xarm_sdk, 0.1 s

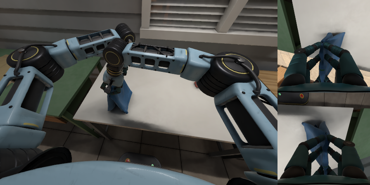R 406 186 212, 4 30 -95, -1 95 30, 1, tips 18 -4 130, 19 14 131, -19 12 131, -19 -6 131. L 537 189 212, 2 30 -95, 2 -96 -30, 1, tips 18 6 130, 19 -12 131, -19 -11 131, -19 8 131. Base. Head 8 52. Camera 129 12 579, 61 8 -79, 14 -99 0
right.set_servo_cartesian([406.5, 186.5, 212.4, 162.7, 2.1, 179.8])
right.set_gripper_position(11)
right.move_thumb(18.0, -3.9, 130.3)
right.move_index(18.6, 13.8, 130.8)
right.move_middle(-18.6, 12.2, 131.3)
right.move_ring(-18.6, -6.4, 130.7)
left.set_servo_cartesian([537.3, 189.5, 211.5, -162.8, -1.6, 0.5])
left.set_gripper_position(10)
left.move_thumb(18.3, 5.6, 130.3)
left.move_index(18.6, -11.9, 131.5)
left.move_middle(-18.6, -10.9, 131.2)
left.move_ring(-18.6, 7.9, 130.6)
base.move(0.0, 0.0, 0.0)
head.move(8.0, 52.0)

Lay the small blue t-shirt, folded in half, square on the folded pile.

right.set_servo_cartesian([406.5, 211.4, 237.3, 159.4, 2.6, 179.7])
right.set_gripper_position(0)
right.move_thumb(18.2, 20.3, 114.5)
right.move_index(18.6, -23.5, 106.5)
right.move_middle(-18.6, -26.3, 104.6)
right.move_ring(-18.6, 27.9, 104.2)
left.set_servo_cartesian([537.4, 214.4, 237.6, -159.8, -1.7, 0.6])
left.set_gripper_position(0)
left.move_thumb(18.2, -18.4, 114.5)
left.move_index(18.6, 26.7, 104.8)
left.move_middle(-18.6, 26.4, 104.6)
left.move_ring(-18.6, -27.2, 105.1)
base.move(-0.2, 0.0, 0.0)
